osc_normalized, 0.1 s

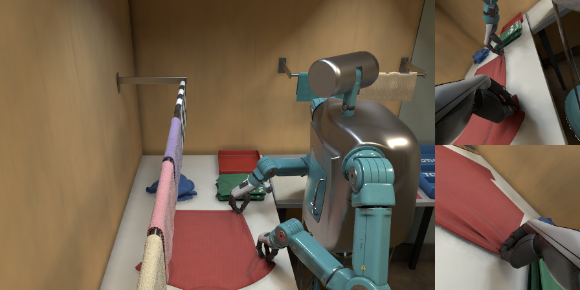R 369 -197 20, 0 0 -100, 100 0 0, 0, tips 13 43 122, 21 52 124, 3 54 124. L 288 85 20, 0 0 -100, -53 85 0, 0, tips 12 -44 122, 24 -53 125, 4 -55 125. Base. Camera 478 1131 986, -1 -89 -45, -100 1 0

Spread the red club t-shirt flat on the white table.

[-0.042, -0.003, 0.000, 0.000, 0.000, 0.000, 1.00, 0.002, 0.007, -0.001, 0.000, 0.000, 0.000, 0.000, 0.000, 0.000, -0.040, 0.007, 0.002, 0.014, -0.001, -0.021, 1.00, 0.000, -0.007, -0.006, 0.000, 0.000, 0.000, 0.000, 0.000, 0.000, 0.000, 0.000, 0.000]
